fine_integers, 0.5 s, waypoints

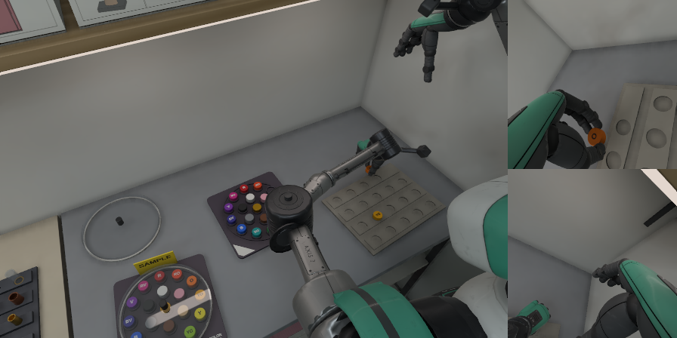R 570 -133 423, 0 0 -100, 100 0 0, 96, tips 15 -12 123, 21 106 124, 4 106 125, -13 107 122, -28 104 102. L 575 -121 68, 0 0 -100, -91 42 0, 18, tips 15 -29 124, 25 -62 125, 6 -64 125, -10 -40 61, -21 -40 55. Base. Camera -14 377 821, 66 -14 -73, -24 -97 -3
56986,-13317,42320,-22206,-22201,5,9600,1493,-1203,12307,2112,10564,12424,394,10632,12533,-1255,10667,12163,-2815,10435,10223,57549,-12101,6752,-16864,26436,32,1847,1488,-2943,12406,2454,-6220,12550,599,-6361,12468,-959,-4043,6050,-2076,-3976,5460,0,0,0

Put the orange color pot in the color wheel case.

56989,-13264,42371,-22215,-22209,9,9600,1492,-1200,12307,2112,10562,12425,393,10631,12533,-1256,10666,12164,-2815,10434,10224,59107,-93,8213,-16761,26512,4,307,1686,-4540,11908,2255,-5315,12250,607,-5550,12175,-956,-4140,5650,-2110,-4084,5193,4,2,0
